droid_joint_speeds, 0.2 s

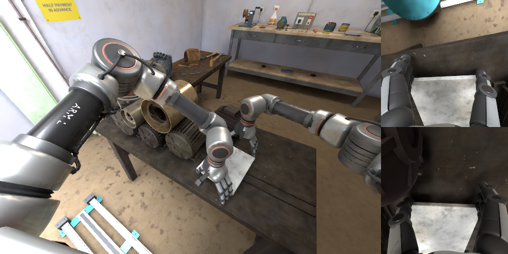R joints 84 18 -98 56 -90 79 -32, 662 -117 37, 0 -2 -100, -32 -95 2, 126, tips 0 -76 144, 23 74 147, 0 74 147, -23 74 147. L joints 107 5 -129 98 -73 52 136, 434 -1 35, -2 0 -100, 58 82 -1, 126, tips 0 76 145, 23 -74 147, 0 -74 147, -23 -74 147. Torso joints 507. Base. Camera 132 18 595, 73 16 -66, 22 -98 0

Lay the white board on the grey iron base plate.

[-0.04, -0.01, -0.01, -0.02, -0.02, -0.04, -0.01, 0.00, 0.000, 0.000, 0.000, 0.000, 0.000, 0.000, 0.000, 0.000, 0.000, 0.000, 0.000, 0.000, -0.04, -0.02, -0.02, -0.03, -0.03, -0.03, 0.02, 0.00, 0.000, 0.000, 0.000, 0.000, 0.000, 0.000, 0.000, 0.000, 0.000, 0.000, 0.000, 0.000, 0.000, 0.000, 0.000, 0.00]
